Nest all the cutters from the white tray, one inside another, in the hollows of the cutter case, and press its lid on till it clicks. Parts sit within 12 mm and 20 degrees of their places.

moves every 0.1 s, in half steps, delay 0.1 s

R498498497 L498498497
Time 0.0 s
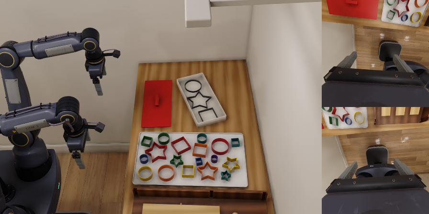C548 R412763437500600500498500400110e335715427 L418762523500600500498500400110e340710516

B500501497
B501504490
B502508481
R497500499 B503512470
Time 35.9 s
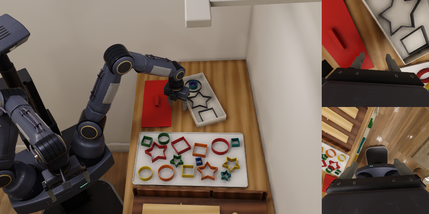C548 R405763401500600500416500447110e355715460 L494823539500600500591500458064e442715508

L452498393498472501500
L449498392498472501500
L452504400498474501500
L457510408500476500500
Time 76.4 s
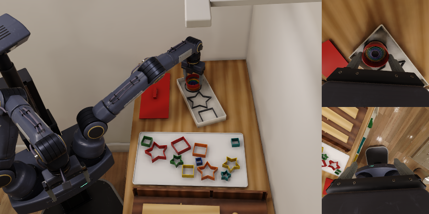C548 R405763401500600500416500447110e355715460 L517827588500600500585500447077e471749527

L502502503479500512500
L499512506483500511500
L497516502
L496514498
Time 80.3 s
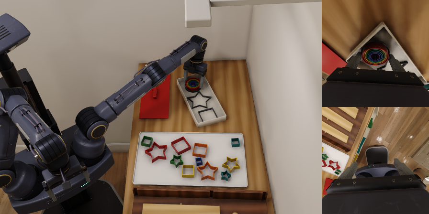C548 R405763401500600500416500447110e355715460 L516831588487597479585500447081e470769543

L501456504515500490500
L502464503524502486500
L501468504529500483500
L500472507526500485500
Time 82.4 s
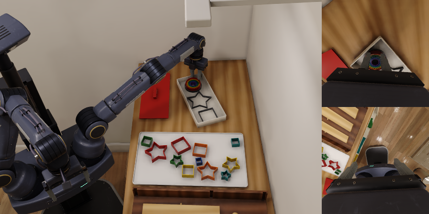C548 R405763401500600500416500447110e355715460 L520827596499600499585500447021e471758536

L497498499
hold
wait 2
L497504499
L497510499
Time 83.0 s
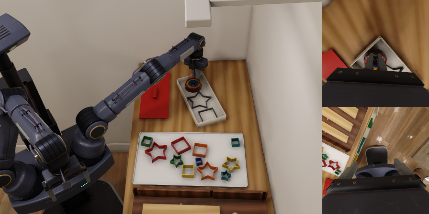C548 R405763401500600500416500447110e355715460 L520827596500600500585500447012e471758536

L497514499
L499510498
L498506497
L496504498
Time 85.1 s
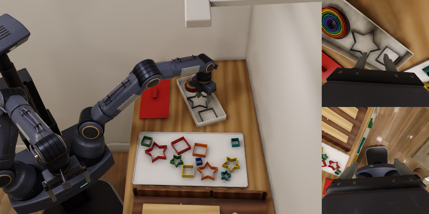C548 R405763401500600500416500447110e355715460 L527824548500600500570500429049e468736508

L515496383500516500500
L516498385500518500500
L518498384500518500500
L517498382498518501500
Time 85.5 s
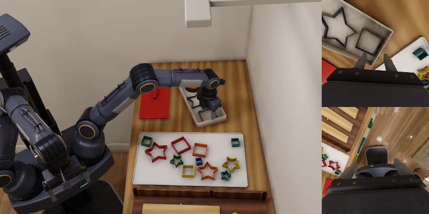C548 R405763401500600500416500447110e355715460 L531824521500600501560501420049e465731496

L517498380497518499500
L519498381499518498500
L519498381500516500500
L519498381500516500500
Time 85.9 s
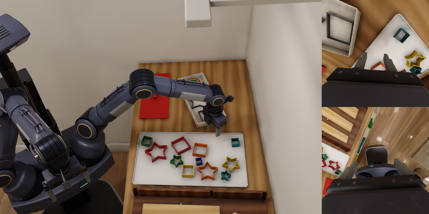C548 R405763401500600500416500447110e355715460 L535823500500600500551500414049e465730489

L516498381500518500500
L516498381500518500500
L516498385499516498500
L517498382499516498500
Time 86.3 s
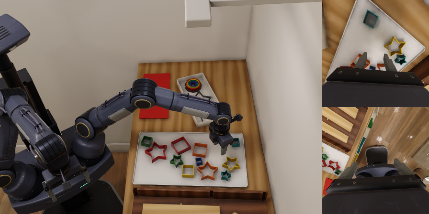C548 R405763401500600500416500447110e355715460 L539824472500600500539500408049e467735477

L515502391500516500500
L514508399500516500500
L509518431500510500500
L503522462497506499500
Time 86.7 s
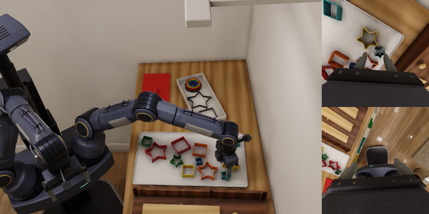C548 R405763401500600500416500447110e355715460 L542825453500600501530501405049e469740470

L500516486
hold
hold
hold
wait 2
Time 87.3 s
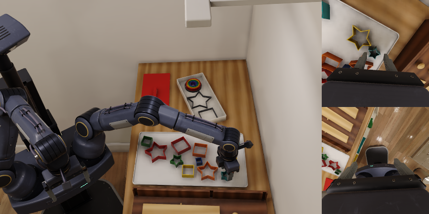C548 R405763401500600500415500447110e355715460 L543828450500600500528500404049e470744468

L497496502
hold
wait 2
L496512501
L495524503
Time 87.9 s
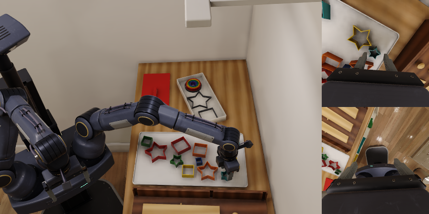C548 R405763401500600500416500447110e355715460 L542829450500600499528499404049e470744468

L495530503
L497522502
L497512499
hold
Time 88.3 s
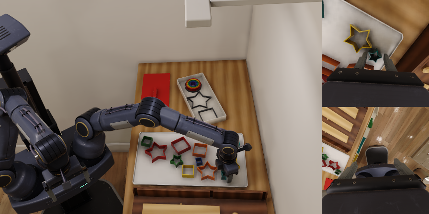C548 R405763401500600500416500447110e355715460 L542834451500600500528500404049e471745467

L498498501
L498498501502500499486
hold
hold
hold
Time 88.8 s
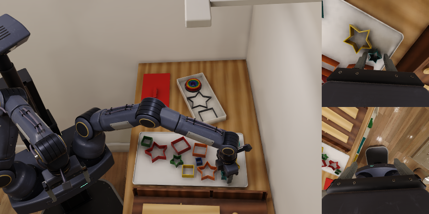C548 R405763401500600500416500447110e355715460 L542834451500600500528500404049e471745467

hold
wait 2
L496496501500500500494
hold
hold
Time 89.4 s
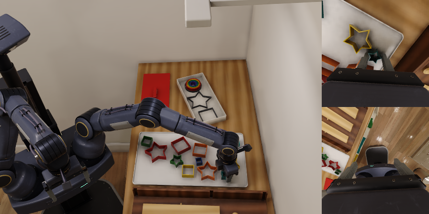C548 R405763401500600500416500447110e355715460 L542834451500600500528500404039e471745467

L498498501
L498494501
L498470501
L496442505
L491432530500498500500
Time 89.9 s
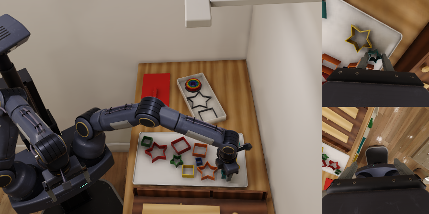C548 R406763401500600500416500447110e355715460 L542828451500600500528500404039e470743468

L486440558500496500500
L482464587500492500500
L479484604500492500500
L477496612500490500500e488472542
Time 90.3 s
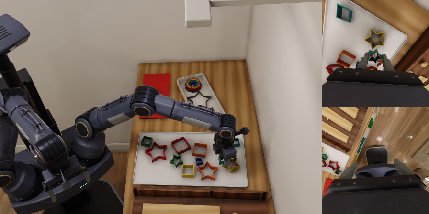C548 R405763401500600500416500447110e355715460 L540821464500600500532500405039e467736474

L477498612500490500500
L477498609500492500500
L477496612500492500500
L477496612500490500500
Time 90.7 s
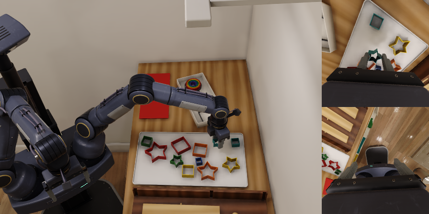C548 R405763401500600500415500447110e355715460 L536821487500600500537500407039e464731483

L477498612501490502500
L477498609501492502500
L477498612500492500500
L476498611502490499500
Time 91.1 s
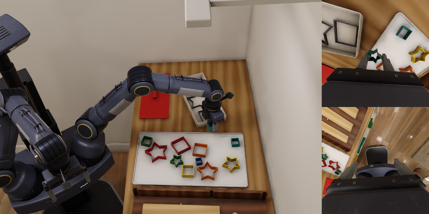C548 R405763401500600500416500447110e355715460 L532821510500600500543500410039e463729492

L476498611502490499500
L476498611500492500500
L477498612500492500500
L479498611500490500500
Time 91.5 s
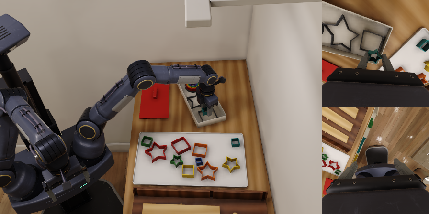C548 R405763401500600500416500447110e355715460 L528821532500600500549500413039e463729500

L479498611502490499500
L479502601502492499500
L480508591502492499500
L486516565
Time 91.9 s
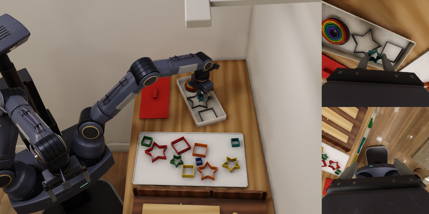C548 R405763401500600500416500447110e355715460 L524821554500600500555500416039e466733508

L491518537500498500500
L496512515
hold
hold
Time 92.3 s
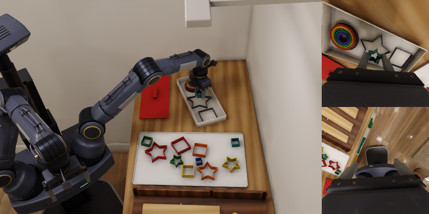C548 R405763401500600500416500447110e355715460 L523824561500600500556500417039e468737513

hold
L496506501
L494512499
L494518499
L497518499
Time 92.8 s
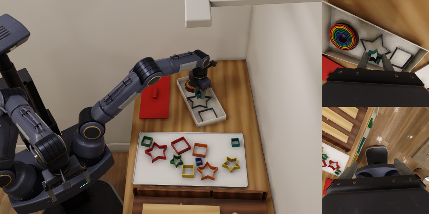C548 R405763401500600500416500447110e355715460 L523826561500600500556500417039e468737513

L497518499500498500500
L497518499
L497520499
L498522501
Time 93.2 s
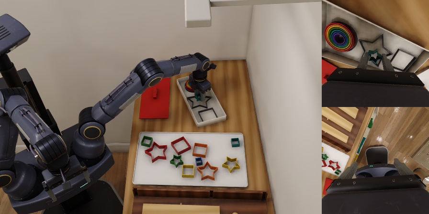C548 R405763401500600500416500447110e355715460 L523830561500600500557500418039e470739513

L498514501
L497506499
hold
hold
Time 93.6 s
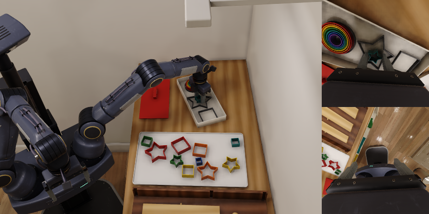C548 R405763401500600500416500447110e355715460 L523833561500600500557500418039e470740513

L498496501499500498510
L498496501499500498508
hold
hold
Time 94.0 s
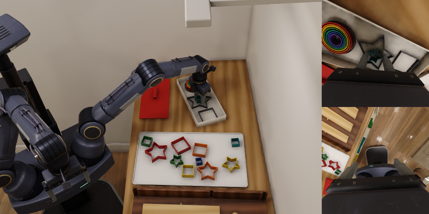C548 R405763401500600500416500447110e355715460 L523833561500600500557500418049e470740514

hold
L497498499
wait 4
L497480499
L497460495500502500512
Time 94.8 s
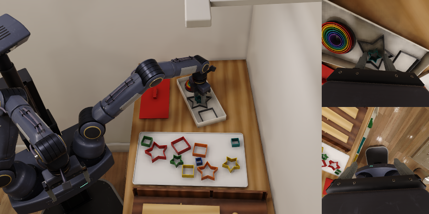C548 R405763401500600500416500447110e355715460 L523833561500600500557500418047e470739513

L490448475500512500500
L482450452500524500500
L473468431500532500500
L469484419500536500500
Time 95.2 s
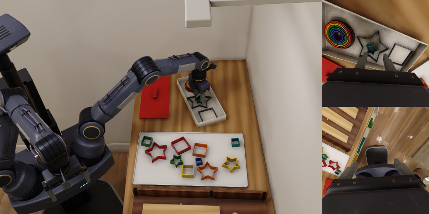C548 R405763401500600500416500447110e355715460 L521825556500600500550500413051e465733511

L468496413500538500500
L469498412500538500500
L468498410500540500500
L469498412501540502500
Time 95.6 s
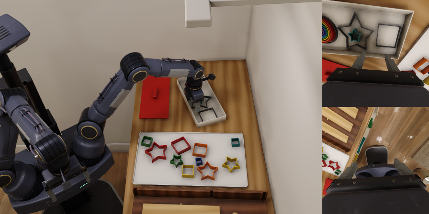C548 R405763401500600500416500447110e355715460 L515823539501600500526500403059e456724506

L468498413499538503500
L468498413498538501500
L469498415500538500500
L469498412500538500500
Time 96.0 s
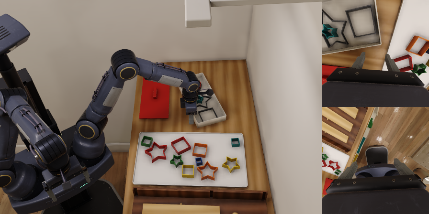C548 R405763401500600500416500447110e355715460 L509823521500600500498500400059e448718503

L471498414500536500500
L469498415498538501500
L468498413498538501500
L469498415500538500500
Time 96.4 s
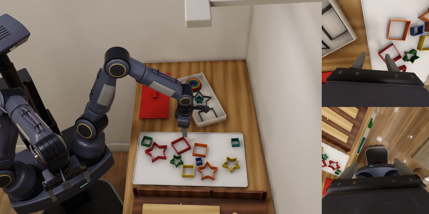C548 R405763401500600500416500447110e355715460 L503823503500600500471500404059e442714503

L469498415500538500500
L469500415500538500500
L470504416500536500500
L473510424498534501500
